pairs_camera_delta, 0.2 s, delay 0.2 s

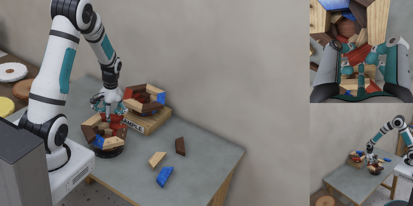R -196 51 1511, -8 82 57, 7 -56 82, 58, tips 0 -37 147, 26 -8 108, 22 30 147, -22 29 146, -25 -9 108. Base. Camera 1048, 8 -81 -58

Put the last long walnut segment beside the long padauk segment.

position x=+21 y=-21 z=-20 rotation rx=+0.3 ry=+3.9 rz=+2.8 thumb thumb_x=+0 thumb_y=+0 thumb_z=+0 index index_x=+0 index_y=+0 index_z=+0 middle middle_x=+0 middle_y=+0 middle_z=+0 ring ring_x=+0 ring_y=+0 ring_z=+0 little little_x=+0 little_y=+0 little_z=+0 | base forward=+0 left=+0 turn_left=+0.0
